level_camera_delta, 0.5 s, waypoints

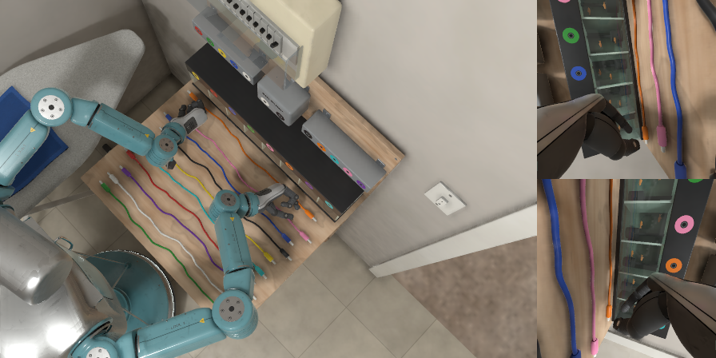R 69 1435 260, 67 62 -41, 55 -4 84, 6, tips 15 31 124, 15 62 125, 6 44 74. L -228 1434 569, -27 62 74, -93 4 -38, 6, tips 15 -31 124, 15 -62 125, 6 -44 74. Base. Camera 1486, 0 97 24, 100 0 0

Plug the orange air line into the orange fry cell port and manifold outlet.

R500500500500500500501t500499500i499501500m500500499 L500500500500500500501t499501500i499499500m500500499 B516497500
